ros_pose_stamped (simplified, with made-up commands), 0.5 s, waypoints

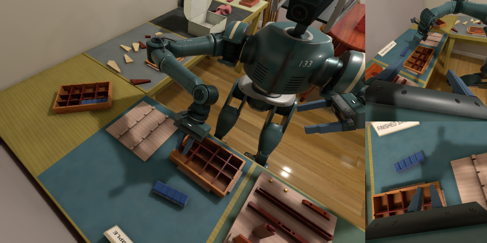R 520 -198 90, 50 -9 -86, -17 -99 0, 20. L 344 101 258, 29 -82 -50, -94 -15 -29, 110. Base. Camera 809 -58 655, -55 -27 -79, -48 88 3
right_pose: {position: {x: 0.5198, y: -0.1977, z: 0.0901}, orientation: {x: 0.961, y: -0.080, z: 0.263, w: 0.023}}
right_gripper: {position: 0.0200}
left_pose: {position: {x: 0.3441, y: 0.1015, z: 0.2576}, orientation: {x: 0.610, y: -0.615, z: 0.452, w: 0.215}}
left_gripper: {position: 0.1100}
base: {forward: 0.0000, left: 0.0000, turn_left: 0.000}

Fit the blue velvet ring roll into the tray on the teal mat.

right_pose: {position: {x: 0.5349, y: -0.2244, z: 0.1042}, orientation: {x: 0.961, y: -0.079, z: 0.263, w: 0.026}}
left_pose: {position: {x: 0.3443, y: 0.1014, z: 0.2575}, orientation: {x: 0.610, y: -0.615, z: 0.452, w: 0.215}}
base: {forward: -0.0002, left: 0.0001, turn_left: 0.000}
